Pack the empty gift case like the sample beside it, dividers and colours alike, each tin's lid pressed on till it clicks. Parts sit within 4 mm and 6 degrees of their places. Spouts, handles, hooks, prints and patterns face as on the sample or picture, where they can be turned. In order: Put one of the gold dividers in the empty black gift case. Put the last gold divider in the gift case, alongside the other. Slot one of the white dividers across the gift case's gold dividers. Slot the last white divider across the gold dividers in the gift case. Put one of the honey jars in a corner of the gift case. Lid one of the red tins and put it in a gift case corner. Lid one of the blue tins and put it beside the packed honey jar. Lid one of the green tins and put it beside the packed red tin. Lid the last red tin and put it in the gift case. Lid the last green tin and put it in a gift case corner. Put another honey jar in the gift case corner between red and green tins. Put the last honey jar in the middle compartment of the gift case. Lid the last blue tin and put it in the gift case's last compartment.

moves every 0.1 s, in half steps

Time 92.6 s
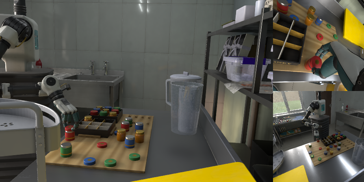C510 R425591520499600502590501456037t515519624i524572625m506572625r490543557l478542552e325543507

R502510504
R501510502
R501510502
R501510502
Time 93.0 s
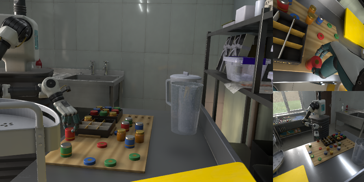C510 R425593520500600501590501457037t515519624i525571625m505571625r490543556l478542551e325544508

R501510502
R501514502
R501516502
R501518502
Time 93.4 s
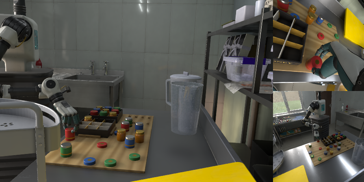C510 R425594520500600501590500457037t515519624i525571625m505571625r490543556l478542551e325544509

R501522502
R501524502
R504498503500500500500
R501498502501500502500
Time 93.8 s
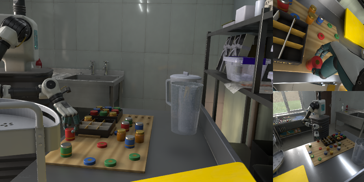C510 R425594520500600501590500457037t514518624i525570625m505570624r490543556l478542551e325545509

hold
hold
hold
hold
R499500503
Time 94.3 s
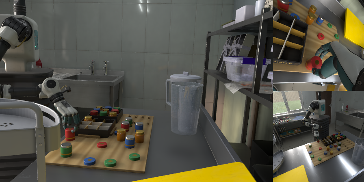C510 R425594520500600501590501457037t514518624i525570625m505570625r490543556l478542551e325544509

R499488503t504537488i497483495m501483494r500500499
R500468504t504533491i497485496m501485495
R503442510500498500500t503529493i497487497m500487496
R508426521498492501500t503526494i497488497m499488496
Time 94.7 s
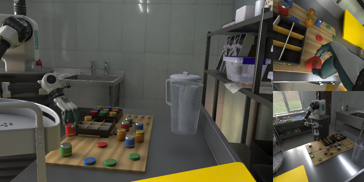C510 R425589521500600502590501457038t514518624i525571625m506571625r490543556l478542551e326542505

R518436547498480501500t503525494i498489497m500489496
R530458570498468501500t503523495
R532482580500462500500i498489498m500490497
R531496578500464500500t501521496i498490498
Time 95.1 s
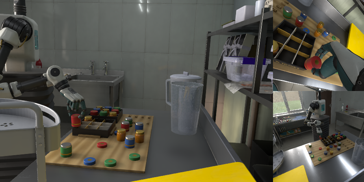C510 R430580533499600501597501477038t515518624i524571626m506571625r490543556l478542551e331550516

R523506560499472498500
R516510541499480498500
R508508521t501520496
R504502509500496500500
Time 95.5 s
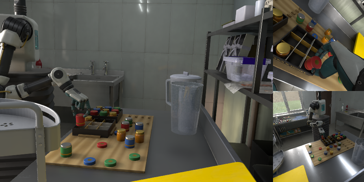C510 R433582540500600500599500489038t515518625i524571626m505571625r490543556l478542551e333556529

hold
hold
hold
R502500504494500501500
R502504504490500503500
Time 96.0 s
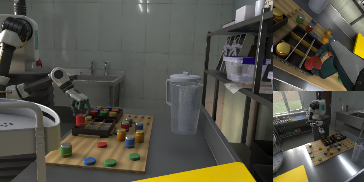C510 R433582540500600499599500489038t515518625i524571626m505571625r490543556l478542551e334557531

R503520505490500503500
R502534504492500502500
R501540502
R500538500t500520496i499491498m500491497
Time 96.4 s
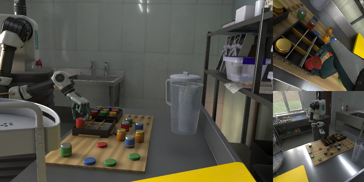C510 R433588540498600493599501489038t515518625i524571626m505571625r490543556l478542551e333558538

R501530502
R499520503
R499508503
hold
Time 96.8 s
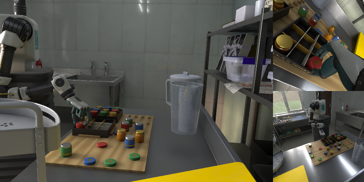C510 R433592540498600494599501489038t514518624i525571626m505571625r490543556l478542551e332558538

hold
R501498502500502500500t501515498i499493499m500492498
Rt500505499i500498499m500497499
R502498504t500499500i500501500m500501500
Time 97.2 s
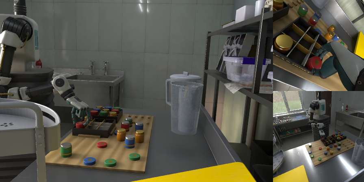C510 R433592540498600494599501488040t514517624i525572625m505572625r490543556l478542551e331558538

R502496504t500497500i500503500m500503500
R501482502500498500500t500496500i500505500m500505500
R505466496t501488500i499514500m500515500r500498504l500498504
R523460473500502500500t501492500m501512500r500499504l500499503
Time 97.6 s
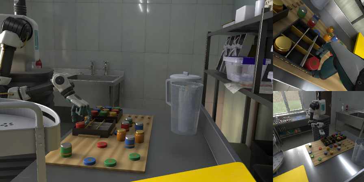C510 R433589539499600494599501489059t514508625i524582626m505583626r490542558l478540553e332558537

R541464447500504500500t501496500r500498507l500498506
R556476419502506499500i500502500
R562488403503506501500t500501500r500500503l500500503
R561496397502508499500t500501500r500500502l501500502
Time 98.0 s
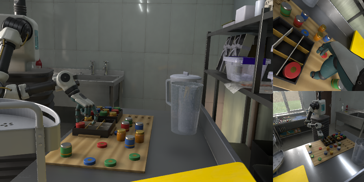C510 R444585523498600495599501485064t515507625i524587626m506586625r490541564l478540558e343550511

R558496394502508499500r500500502
R550496393502508499500
R546494389502508499500r500500501l500500501
R540496385503508496500
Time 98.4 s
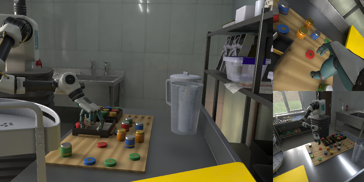C510 R454585501498600497598501480064t515507625i524587626m506586625r490540566l479539559e352532489

R534496383503508496500
R525496383502506499500
R519496384502506499500
R512502387502508499500
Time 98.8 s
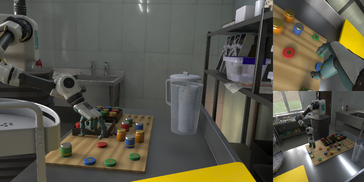C510 R459585478499600499597501475064t515507625i524586626m506586625r490540566l479539559e357515479

R506508399501508497500
R501516428
R499520456499502498500
R498516481500502500500
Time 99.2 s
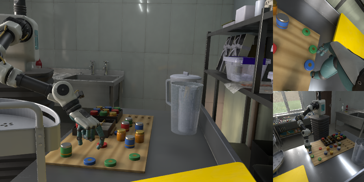C510 R460589464500600500596500472064t515507625i524586626m506586625r490540566l479539560e359514478

hold
hold
hold
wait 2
R497496504
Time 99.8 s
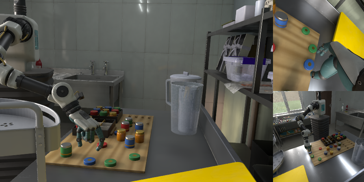C510 R460589464500600500596500472064t515507625i524586626m506586625r490540566l479539560e359516479

hold
hold
hold
R498514501t500504500i500496500m500495500
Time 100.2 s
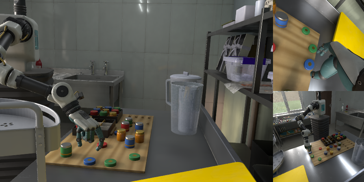C510 R459589464500600500596500472064t515508625i524586626m506586625r490540566l479539560e359515479

R498534501
R497554504t500504500i500496500m500495500
R500558504t500504500i500495500m500495500
R499552503t500504500i500495500m500495500
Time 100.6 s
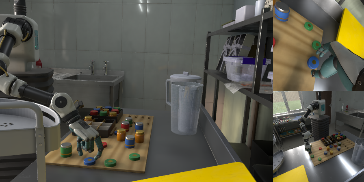C510 R459600464500600500596501472052t515513625i524580626m506579625r490540566l479539560e360526485

R499536503t500504500i500495500m500495500
R499516503t500504500i500495500m500495500
R499504503t500504500i500494500m500495500
Rt500504500i500494500m501500500
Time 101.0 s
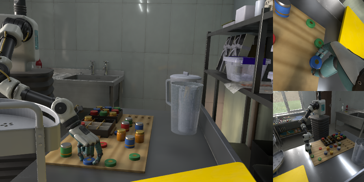C510 R459604464500600500596500472042t515516625i524574626m506573625r490540566l479539560e361530489

Rt500500499i500497500m500501500
Rt501505499i499498499m500497499
Rt501511499i499495499m500494499r500500497l500500498
Rt501515498i499493498m500493498l501500497
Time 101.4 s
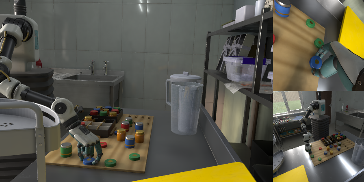C510 R459604464500600500596500472040t515518624i524573626m506573625r490541564l479539558e361531489

Rr500500497
Rt501515497i499492498m500493498r500500497l501501497
Ri499492499
Rr500500497l500500498
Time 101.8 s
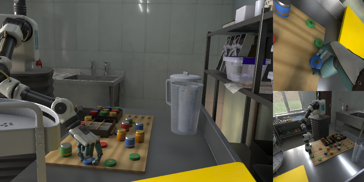C510 R459604464500600500596500472039t515518624i524573625m506572625r491540561l479540555e361531489

R499486503t501514498r500500497l500500498
R499470503
R508448512r499501498l500501498
R522430527
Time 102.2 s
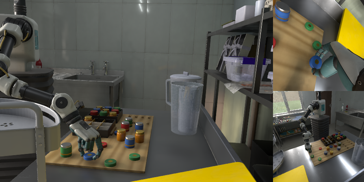C510 R460598465500600500596500472040t515518624i524573625m506572625r490541558l479541552e360527486

R541424549
R560432569r500501499l500501499
R574454584
R582474591
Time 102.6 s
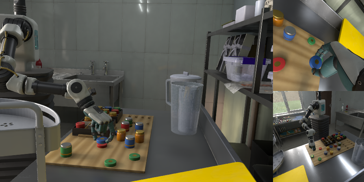C510 R472586478500600500596500472040t515518624i524572625m506572625r490542557l478542551e366530490

R584490595r500501499
R584496595
R582498591
R577500585
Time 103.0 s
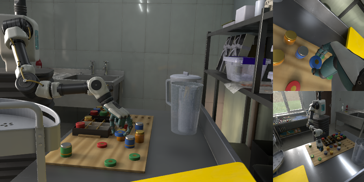C510 R489586496499600500596501472040t515518624i524572625m506572625r490543556l478542551e383541511

R562506572
R543512552
R524512531
hold
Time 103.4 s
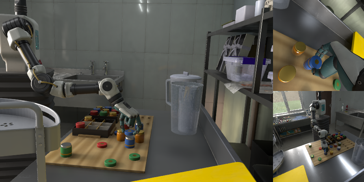C510 R497589505499600500596501472039t515518624i524572625m506572625r490543556l478542551e394542524

hold
hold
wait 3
R498496501
R497496499
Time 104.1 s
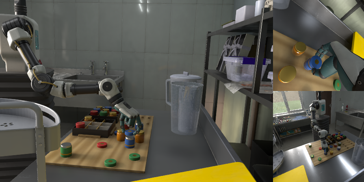C510 R497589505500600500596500472039t515518624i524572625m506572625r490543556l478542551e394542525

hold
hold
hold
Rt502519496i499490498m499492498
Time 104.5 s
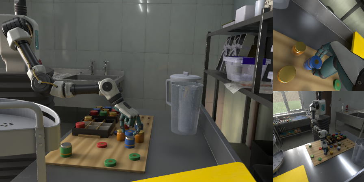C510 R497589505500600500596500472039t515518624i524572625m506572625r490543556l478542551e394542525

R498500501498500501500t503532491i498484496m499486496r500500501
R500506500496500502500t505542485i497478494m499481493
R501508502m500481493
R501508502498500501500t504542484i497477493m500480492r500501499
